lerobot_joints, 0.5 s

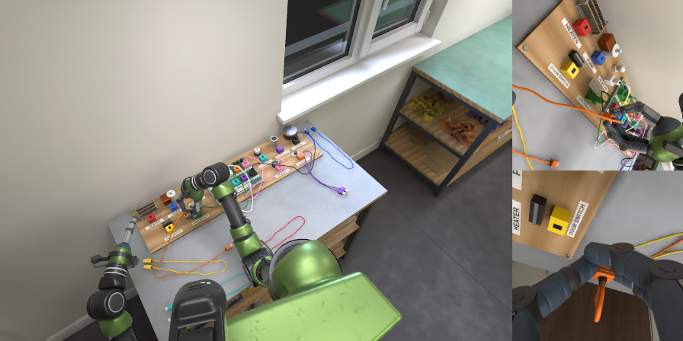R joints 5 25 101 42 -90 169, 614 -131 939, -9 43 -90, -88 -46 -14, 0, tips 0 -7 144, 12 -1 143, -12 17 147. L joints -7 -2 136 39 -50 144, 564 75 1027, 69 -38 -62, 44 -46 77, 126, tips 0 76 145, 12 -74 147, -12 -74 146. Torso joints 537. Base. Camera -46 -20 1995, 51 -33 -79, -57 -82 -2
{"right_j1.pos": 5.4, "right_j2.pos": 25.2, "right_j3.pos": 101.4, "right_j4.pos": 42.4, "right_j5.pos": -90.2, "right_j6.pos": 169.3, "right_grip.pos": 0, "right_thumb_x.pos": 0.0, "right_thumb_y.pos": -7.4, "right_thumb_z.pos": 144.0, "right_index_x.pos": 11.5, "right_index_y.pos": -1.3, "right_index_z.pos": 142.6, "right_middle_x.pos": -11.5, "right_middle_y.pos": 17.2, "right_middle_z.pos": 147.4, "left_j1.pos": -6.8, "left_j2.pos": -1.8, "left_j3.pos": 135.8, "left_j4.pos": 39.4, "left_j5.pos": -50.1, "left_j6.pos": 143.8, "left_grip.pos": 100, "left_thumb_x.pos": 0.0, "left_thumb_y.pos": 75.6, "left_thumb_z.pos": 145.2, "left_index_x.pos": 11.5, "left_index_y.pos": -73.7, "left_index_z.pos": 146.5, "left_middle_x.pos": -11.5, "left_middle_y.pos": -73.7, "left_middle_z.pos": 146.5, "t1.pos": 537.0, "forward.pos": 0.0, "left.pos": 0.0, "turn_left.pos": 0.0}

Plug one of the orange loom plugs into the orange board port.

{"right_j1.pos": 5.6, "right_j2.pos": 25.4, "right_j3.pos": 101.0, "right_j4.pos": 42.8, "right_j5.pos": -90.2, "right_j6.pos": 169.4, "right_grip.pos": 0, "right_thumb_x.pos": 0.0, "right_thumb_y.pos": 3.1, "right_thumb_z.pos": 139.5, "right_index_x.pos": 11.5, "right_index_y.pos": -5.2, "right_index_z.pos": 139.7, "right_middle_x.pos": -11.5, "right_middle_y.pos": -5.5, "right_middle_z.pos": 137.4, "left_j1.pos": -6.8, "left_j2.pos": -1.8, "left_j3.pos": 135.8, "left_j4.pos": 39.4, "left_j5.pos": -50.1, "left_j6.pos": 143.8, "left_grip.pos": 100, "left_thumb_x.pos": 0.0, "left_thumb_y.pos": 75.5, "left_thumb_z.pos": 145.2, "left_index_x.pos": 11.5, "left_index_y.pos": -73.6, "left_index_z.pos": 146.6, "left_middle_x.pos": -11.5, "left_middle_y.pos": -74.2, "left_middle_z.pos": 146.4, "t1.pos": 537.1, "forward.pos": 0.0, "left.pos": -115.0, "turn_left.pos": -0.1}
